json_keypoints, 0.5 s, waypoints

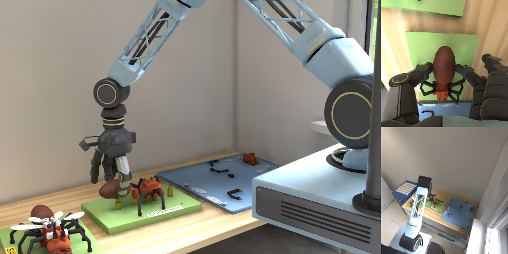R 740 129 876, 4 -1 -100, 97 -23 4, 48, tips 0 -37 175, 30 94 176, 0 34 177, -30 103 173. Camera -353 921 1361, 69 -69 -23, -71 -70 -2
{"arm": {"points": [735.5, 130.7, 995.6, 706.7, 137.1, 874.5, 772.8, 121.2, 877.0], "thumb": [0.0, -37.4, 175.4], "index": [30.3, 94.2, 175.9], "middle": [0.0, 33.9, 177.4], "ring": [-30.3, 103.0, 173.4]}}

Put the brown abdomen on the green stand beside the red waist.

{"arm": {"points": [733.6, 129.4, 985.9, 712.1, 134.1, 865.0, 763.7, 121.7, 867.0], "thumb": [0.0, -8.9, 166.4], "index": [30.3, 94.3, 175.9], "middle": [0.0, -7.6, 160.4], "ring": [-30.3, 108.1, 169.9]}}
